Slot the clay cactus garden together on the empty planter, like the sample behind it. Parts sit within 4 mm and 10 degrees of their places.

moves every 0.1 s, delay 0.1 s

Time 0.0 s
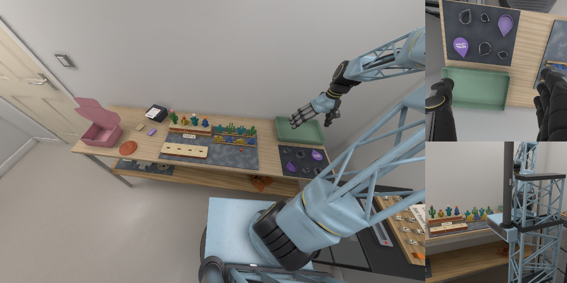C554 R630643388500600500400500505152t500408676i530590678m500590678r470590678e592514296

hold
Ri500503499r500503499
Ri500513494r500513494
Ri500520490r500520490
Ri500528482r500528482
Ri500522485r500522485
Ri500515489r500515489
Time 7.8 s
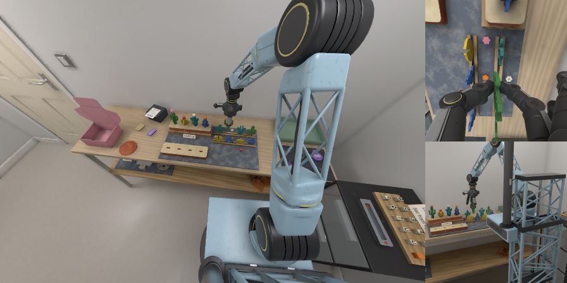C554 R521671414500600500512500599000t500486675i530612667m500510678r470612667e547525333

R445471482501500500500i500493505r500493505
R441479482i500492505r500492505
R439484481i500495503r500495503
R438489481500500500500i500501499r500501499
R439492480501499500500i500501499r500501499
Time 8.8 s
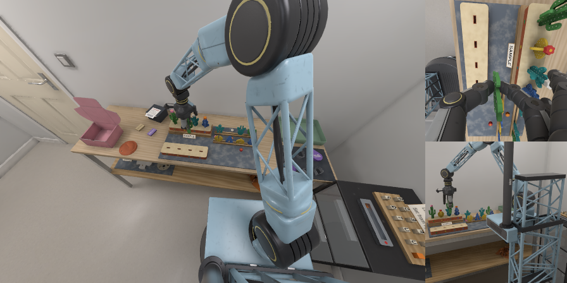C554 R457657392501600503511497599000t500486675i530600674m500510678r470600674e521520319

R439514480i500499500r500499500e467514504
R443521481501499500500i500499500r500499500e465518506
R449527484
R463532488501500501500i500497501r500497501
R478533493
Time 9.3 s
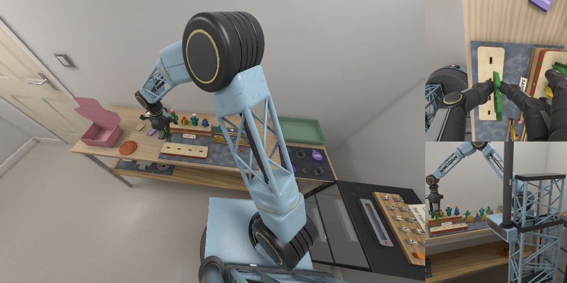C554 R426668382501600504511495599000t500486675i530597676m500510678r470597676e503530322

R491526497
R498518499
R501509500
hold
hold
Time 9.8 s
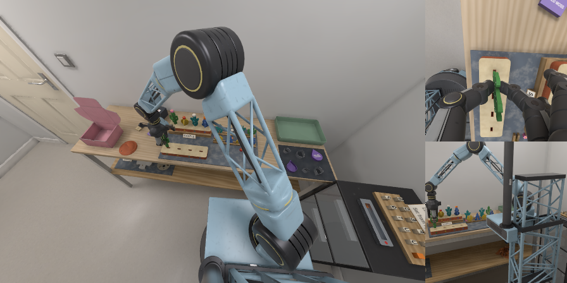C554 R422678381501600505511495599000t500486675i530595676m500510678r470595676e495536325

hold
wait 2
R501500500
R502502500500501500500
R502504500
R501506500
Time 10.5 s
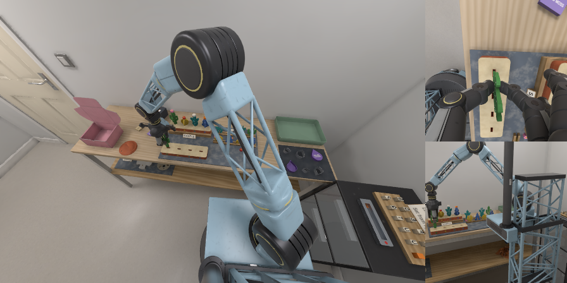C554 R423679381501600505512495599000t500486675i530595676m500510678r470595676e495536325

R500505500
R500504500
R501503500
R501503500
R500503500
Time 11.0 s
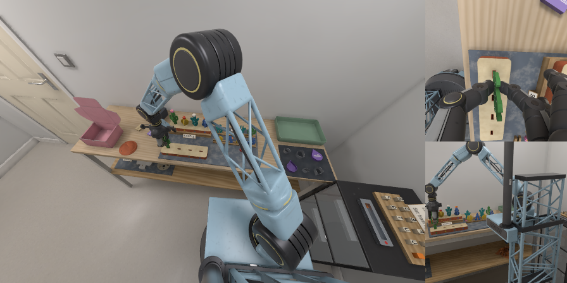C554 R423681381501600505512495599000t500486675i530595676m500510678r470595676e495537326

R500503499
R500504499
R500505500
R500505500
R500503500
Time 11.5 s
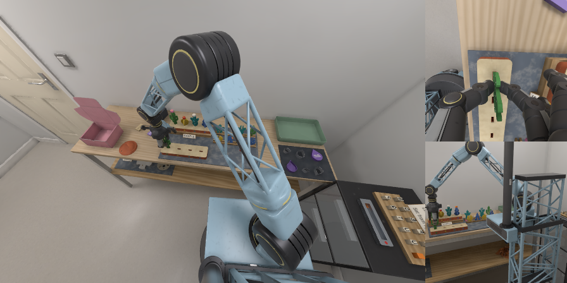C554 R423684381501600505512495599000t500486675i530595676m500510678r470595676e494538327

R501501500
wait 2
R500500500t500508497m500487494
R500501500t500503499m500495498
Rt500499500m500501500
hold
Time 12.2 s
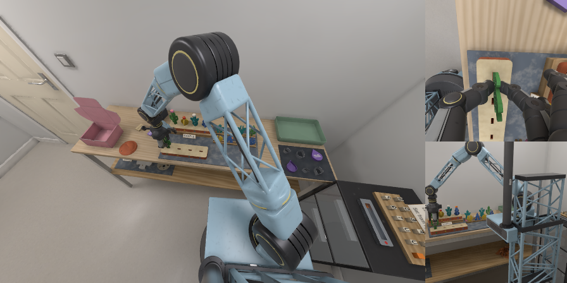C554 R423685381501600505512495599001t500486675i530595676m500511678r470595676e493538327

Rt500499500
Rt500499500m500500499
Rt500497500m500503500
Rt500492500i500510495m500508500r500510495
Rt500491500i500517491m500509500r500517491
R500495500t500495500i500520488m500506500r500520488
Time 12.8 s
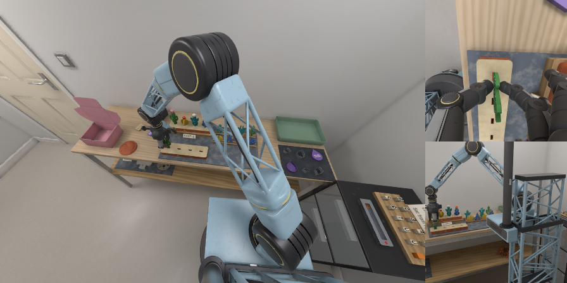C554 R423685381501600505512495599012t500481676i530599674m500516678r470599674e493539327

R500486500i500516489m500502500r500516489
R500476499i500514489r500514489
R501468499i500510492r500510492
R501464500
R501463501i500503497r500503497
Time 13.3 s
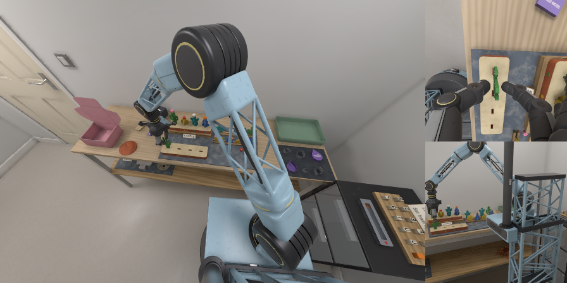C554 R423674381500600505512495599020t500477676i530622659m500520678r470622659e496534324

R507463502
R521463505i500501499r500501499
R537467509
R551475513499500500500
R560484515
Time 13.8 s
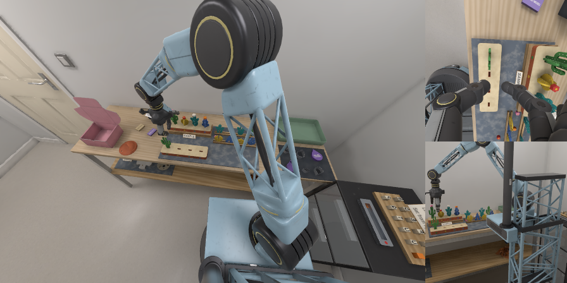C554 R434655384500600506512494599020t500477676i530625657m500520678r470625657e507525317

R563490516
R563493516499500499500e533489498
R563496516498500499500e531491499
R563498517
R563500516499500500500
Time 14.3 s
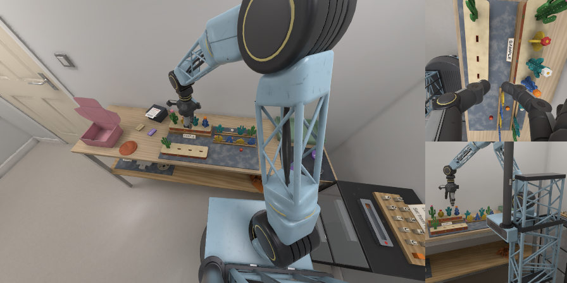C554 R468650393500600503512497599020t500477676i530625657m500520678r470625657e526517315

R563501516499500500500
R564503517
R563505516499500499500
R563507516499500499500
R563508516499500500500
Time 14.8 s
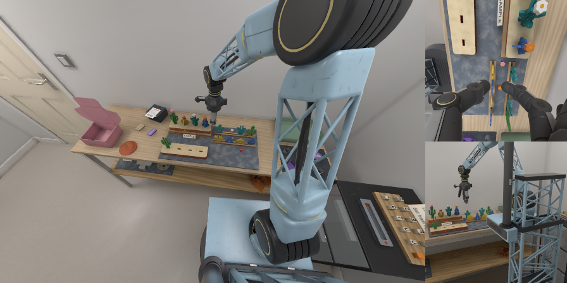C554 R502652402500600502511498599020t500477676i530625657m500520678r470625657e539515315

R563511516
R562514515
R560518515499500499500
R554521514
R543526511
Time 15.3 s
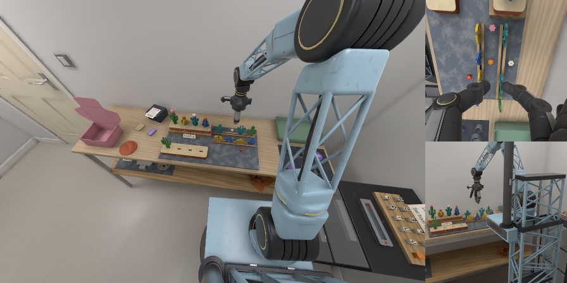C554 R535660411500600500511500599020t500477676i530625657m500520678r470625657e550517321

R529525507
R514521503
R504515501
hold
hold
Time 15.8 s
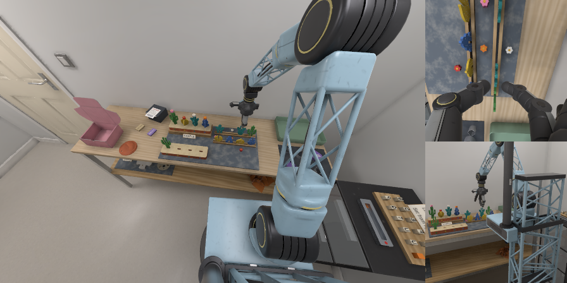C554 R546671414500600500511500599020t500477676i530624657m500520678r470624657e556523329

R500499500
hold
R500503500
R500509500
R500518500
R500527500
